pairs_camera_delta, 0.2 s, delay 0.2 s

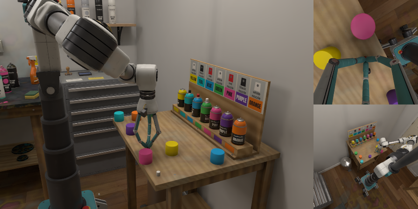R -37 165 1011, -1 94 33, -80 -21 57, 2, tips 0 -6 198, 5 3 198, -8 5 198. Base. Camera 1364, 1 -94 -33

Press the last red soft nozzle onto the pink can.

position x=+14 y=-10 z=+3 rotation rx=+0.0 ry=+0.0 rz=+0.1 grip=+4 thumb thumb_x=+0 thumb_y=+12 thumb_z=-5 index index_x=-17 index_y=-10 index_z=-8 middle middle_x=+16 middle_y=-10 middle_z=-7 | base forward=+0 left=+0 turn_left=+0.0
